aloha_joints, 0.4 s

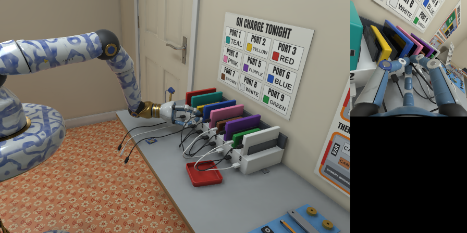R joints -11 80 9 81 -130 86 -110, 714 -14 881, 78 -62 3, -63 -78 0, 4, tips 0 -5 145, 11 5 146, -12 6 146. Torso joints 578. Base. Camera 198 -784 1367, 42 77 -47, 89 -46 4
[-0.186, 1.388, 0.159, 1.421, -2.270, 1.504, -1.928, 0.03, 0.000, -0.005, 0.145, 0.011, 0.005, 0.146, -0.012, 0.006, 0.146, 0.578, 0.000, 0.000, 0.000]

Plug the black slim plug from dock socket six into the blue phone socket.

[-0.188, 1.392, 0.158, 1.406, -2.268, 1.496, -1.936, 0.00, 0.000, -0.002, 0.144, -0.009, 0.000, 0.135, 0.008, 0.001, 0.135, 0.578, 0.000, 0.000, 0.000]
